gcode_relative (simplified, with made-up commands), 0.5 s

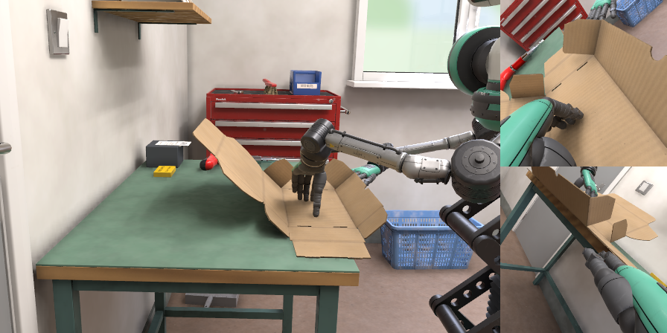R 347 -328 704, 33 32 -89, 62 64 45, 29, tips 56 104 74, 27 143 97, 4 154 102, -18 145 97, -40 123 85. L 523 35 795, 1 -3 -100, -5 100 -3, 96, tips 15 11 123, 21 -106 124, 4 -107 125, -12 -107 121, -28 -104 102. Base. Camera 624 1189 1152, 5 -97 -22, -100 -6 2

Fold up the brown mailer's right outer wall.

T1 G91 G1 X49.4 Y21.2 Z9.7 A-0.4 B0.0 C-2.0 S29.4
T2 M100 (middle) -0.1 1.6 -0.1
